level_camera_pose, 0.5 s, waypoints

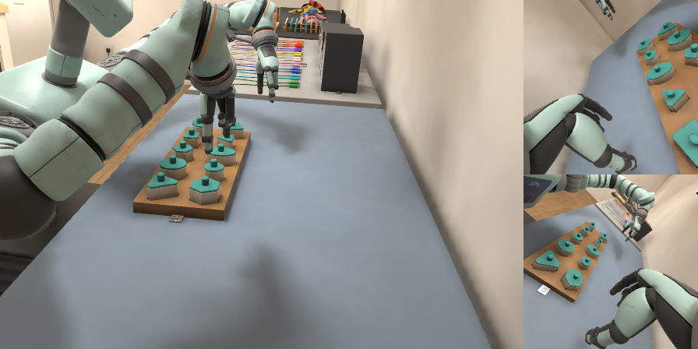R -55 272 711, 0 100 0, 30 -1 95, 40, tips 13 3 104, 12 76 105, 6 37 62. L 27 321 1159, 0 100 0, -38 1 92, 41, tips 13 -3 105, 13 -75 105, 6 -37 62. Base. Camera 463, 2 42 91, 100 -5 0
R486568428500600500530499595040t500500500i500500500m500500500 L507580540500600500462501592041t500500500i500500500m500500500 B500500500

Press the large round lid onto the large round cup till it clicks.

done
